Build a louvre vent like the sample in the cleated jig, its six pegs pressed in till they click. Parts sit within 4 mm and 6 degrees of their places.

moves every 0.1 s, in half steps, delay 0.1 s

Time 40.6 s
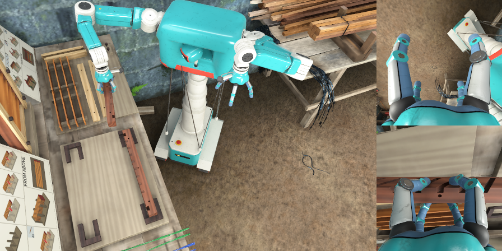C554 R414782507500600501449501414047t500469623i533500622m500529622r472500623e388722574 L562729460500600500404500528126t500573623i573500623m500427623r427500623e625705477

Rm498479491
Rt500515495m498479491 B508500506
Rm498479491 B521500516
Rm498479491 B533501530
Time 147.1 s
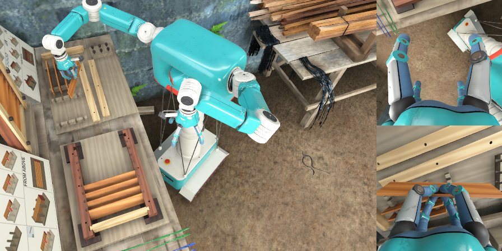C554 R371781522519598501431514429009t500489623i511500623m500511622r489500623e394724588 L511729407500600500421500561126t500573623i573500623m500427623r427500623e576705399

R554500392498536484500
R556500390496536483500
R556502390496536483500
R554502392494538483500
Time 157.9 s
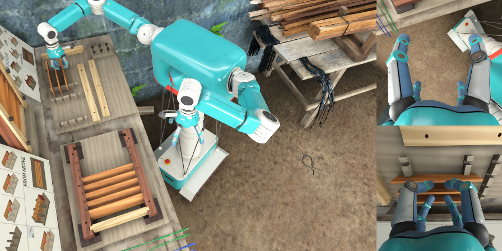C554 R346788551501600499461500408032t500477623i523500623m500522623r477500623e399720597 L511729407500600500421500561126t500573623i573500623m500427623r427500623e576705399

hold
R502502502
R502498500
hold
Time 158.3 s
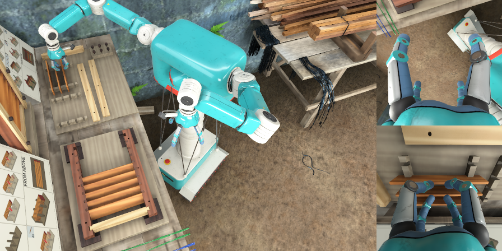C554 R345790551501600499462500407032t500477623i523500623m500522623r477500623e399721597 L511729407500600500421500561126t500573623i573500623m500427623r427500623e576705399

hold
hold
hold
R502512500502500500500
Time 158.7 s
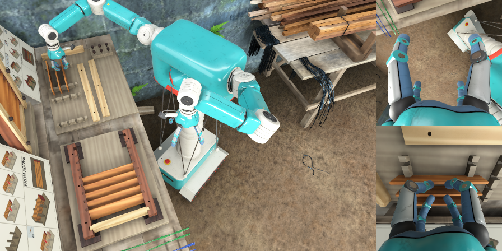C554 R345790551501600499462500407032t500477623i523500623m500522623r477500623e399721597 L511729407500600500421500561126t500573623i573500623m500427623r427500623e576705399

R502524500504502501500
R502534500
R502536500
R502530502
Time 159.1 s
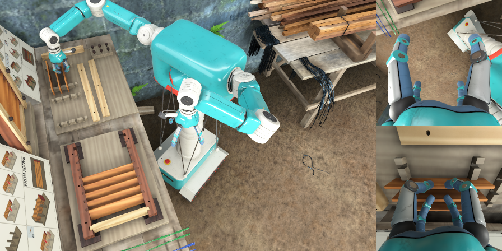C554 R345796551501600501461501408032t500477623i523500623m500522623r477500623e398723597 L511729407500600500421500561126t500573623i573500623m500427623r427500623e576705399

R500522502e497504496
R500510502
hold
hold
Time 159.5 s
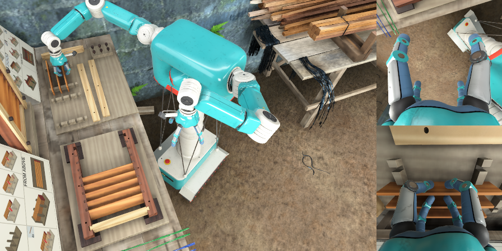C554 R345800551500600501461501408032t500477623i523500623m500522623r477500623e397724596 L511729407500600500421500561126t500573623i573500623m500427623r427500623e576705399

hold
Rt500504500i496500500m500496500r505500500
hold
Rt500504500i495500500m500496500r505500500
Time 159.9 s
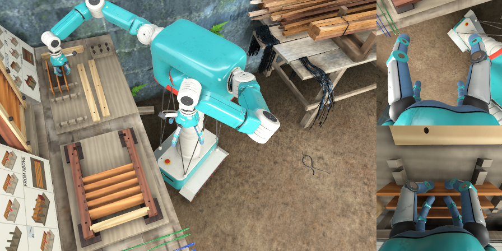C554 R345800551500600501461501408028t500479623i522500623m500521623r479500623e397724596 L511729407500600500421500561126t500573623i573500623m500427623r427500623e576705399

Rt500504500i495500500m500496500r505500500
Rt500504500i495500500m500496500r505500500
Rt500504500i495500500m500496500r505500500
Rt500504500i495500500m500495500r506500500
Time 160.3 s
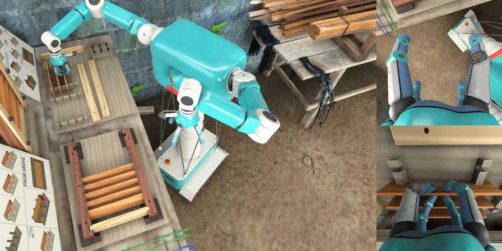C554 R345800551500600501461501408019t500484623i516500623m500516623r485500623e397724596 L511729407500600500421500561126t500573623i573500623m500427623r427500623e576705399

Rt500504501i495500500m500495500r506500500
Rt500504500i495500500m500495500r506500499
Rt500499500i500500499m500495500r501500499
Rt500503498i494500497m500495498r507500497
Rt500507496i489500494m500491495r512500494
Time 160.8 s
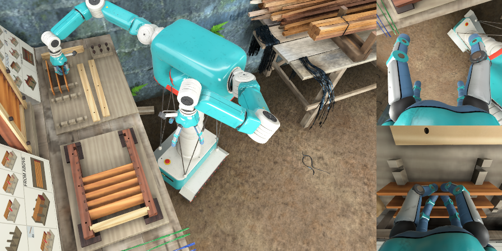C554 R345800551500600501461501408012t500487624i513500624m500512624r488500624e397724596 L511729407500600500421500561126t500573623i573500623m500427623r427500623e576705399

R502498500t500510495i485500492m500488492r515500492
hold
hold
hold
R500474502
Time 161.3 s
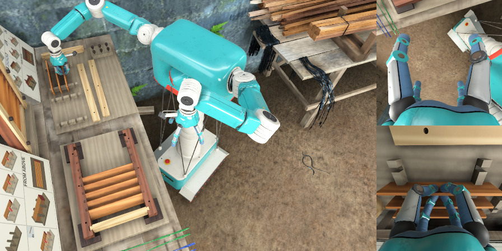C554 R345800551500600501461501408009t500488623i512500623m500510622r490500623e397724596 L511729407500600500421500561126t500573623i573500623m500427623r427500623e576705399

R502450500
R507420491500502500500
R515408480502508496500
R531426449503518490500
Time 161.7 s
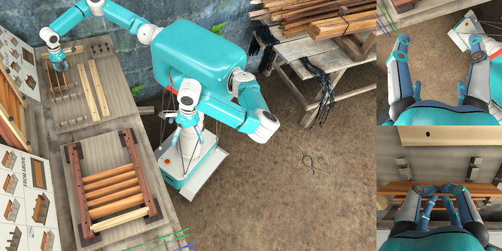C554 R346791551500600501461501408009t500488623i512500623m500510622r490500623e399721597 L511729407500600500421500561126t500573623i573500623m500427623r427500623e576705399

R547458419504530486500
R557484402502536482500
R559496399502536482500
R559502401502536482500
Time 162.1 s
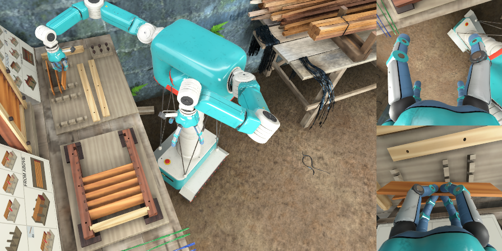C554 R355781535510599503444508417009t500488623i512500623m500510622r490500623e395724591 L511729407500600500421500561126t500573623i573500623m500427623r427500623e576705399

R559502399500538482500e476530438
R559500399498538482500
R559500401498536482500
R559502403496536481500i487499493r513499492
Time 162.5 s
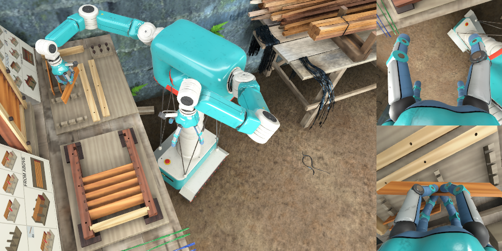C554 R368781513523597499425517435009t500488623i512500623m500510622r490500623e389731578 L511729407500600500421500561126t500573623i573500623m500427623r427500623e576705399

R559502401494538483500i487499493r513499492
R561502399494538483500i487499493r513499493
R561500403494538485500i487499493r513499493
R559500403492538485500i487499493r513499493
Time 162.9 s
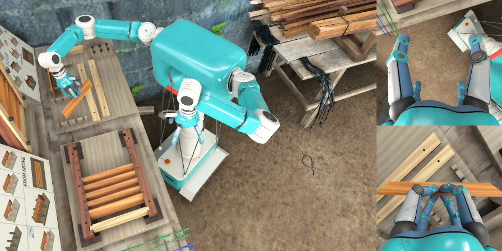C554 R380782491533594489413526457009t500488623i512500623m500510622r490500623e387737565 L511729407500600500421500561126t500573623i573500623m500427623r427500623e576705399

R559500401490536485500i487499493r513499493e500518452
R559502403488536484500i487498493m501490494r513498493
R561502403488538486500i487498493m501490494r513498493
R561502403488538486500i487498493m501489494r513498493
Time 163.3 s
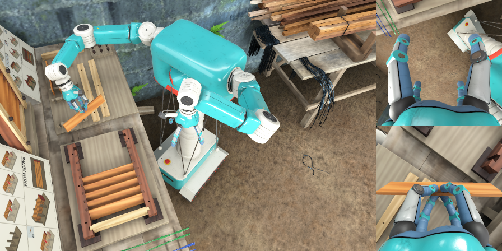C554 R393783469538588473408534480009t500488623i512500623m500510622r490500623e387741555 L511729407500600500421500561126t500573623i573500623m500427623r427500623e576705399

R561500403487536488500i487498493m501489494r513498493
R561500403485536490500i487498493m501489494r513498493
R561502403485538490500i487498493m501489494r513498493
R561502403485538490500i487498493m501489494r513498493
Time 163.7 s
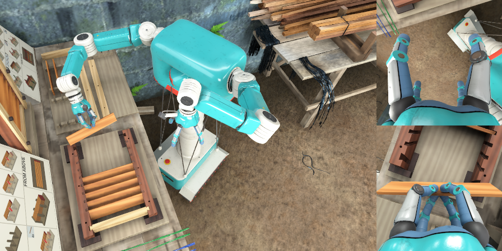C554 R406784448536582455409541502009t500488623i512500623m500510622r490500623e389747544 L511729407500600500421500561126t500573623i573500623m500427623r427500623e576705399

R559502405485536492500i487498493m501490494r513498493
R551508418487530494500t500509495i487498493m501490494r513498493e521512444
R541512435488522496500i487498493m501490494r513498493e520510452
R526514457i487498493m501490494r513498493
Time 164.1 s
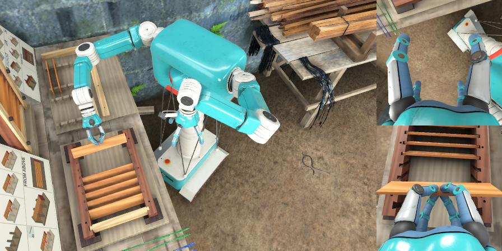C554 R418785427527574439414548520009t500488623i512500623m500510622r490500623e393750531 L511729407500600500421500561126t500573623i573500623m500427623r427500623e576705399

R511516475498504500500i487498493m501490494r513498493
R504508488i487498493m501490494r513498493
Ri487498493m501490494r513498493
Ri487498493m501490495r513498493
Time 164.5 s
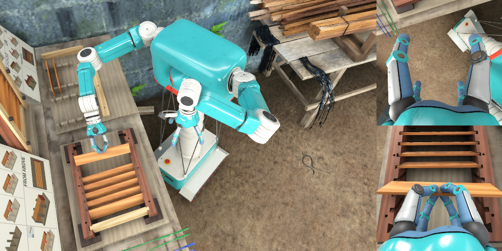C554 R422789420525572436416549523009t500488622i511500623m500511622r490500623e396752526 L511729407501600500421500561126t500573623i573500623m500427623r427500623e576705399

Ri487498493m501490495r513498493
Ri487498493m501490495r513498493
Ri487498493m501489494r513498493
Ri487498493m501489494r513498493
Ri487498493m501490494r513498493
Ri487498493m501490495r513498493
